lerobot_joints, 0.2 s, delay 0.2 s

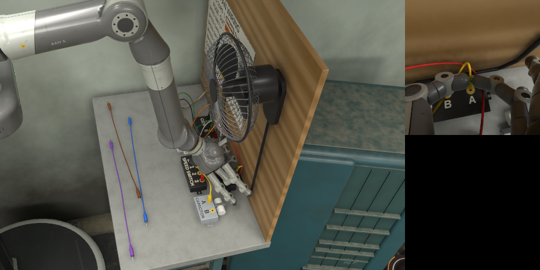R joints 9 72 -5 96 15 -40 105, 740 -177 64, 69 -23 -68, -31 -95 0, 3, tips 0 -17 159, 30 93 177, 0 9 161, -30 94 177. Torso joints 959. Base. Camera 222 -960 1211, 30 61 -73, 93 -37 7
{"j1.pos": 9.2, "j2.pos": 71.8, "j3.pos": -4.5, "j4.pos": 96.2, "j5.pos": 14.9, "j6.pos": -39.9, "j7.pos": 104.9, "grip.pos": 2, "thumb_x.pos": 0.0, "thumb_y.pos": -16.7, "thumb_z.pos": 159.2, "index_x.pos": 30.3, "index_y.pos": 93.4, "index_z.pos": 176.9, "middle_x.pos": 0.0, "middle_y.pos": 9.3, "middle_z.pos": 160.9, "ring_x.pos": -30.3, "ring_y.pos": 94.3, "ring_z.pos": 176.6, "t1.pos": 959.0, "forward.pos": 0.0, "left.pos": 0.0, "turn_left.pos": 0.0}

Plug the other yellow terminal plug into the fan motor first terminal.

{"j1.pos": 10.0, "j2.pos": 69.2, "j3.pos": -4.2, "j4.pos": 94.1, "j5.pos": 8.0, "j6.pos": -21.9, "j7.pos": 100.9, "grip.pos": 0, "thumb_x.pos": 0.0, "thumb_y.pos": -2.6, "thumb_z.pos": 150.6, "index_x.pos": 30.3, "index_y.pos": 94.4, "index_z.pos": 175.9, "middle_x.pos": 0.0, "middle_y.pos": -11.6, "middle_z.pos": 147.9, "ring_x.pos": -30.3, "ring_y.pos": 94.2, "ring_z.pos": 176.7, "t1.pos": 958.6, "forward.pos": 0.0, "left.pos": 0.0, "turn_left.pos": 0.0}
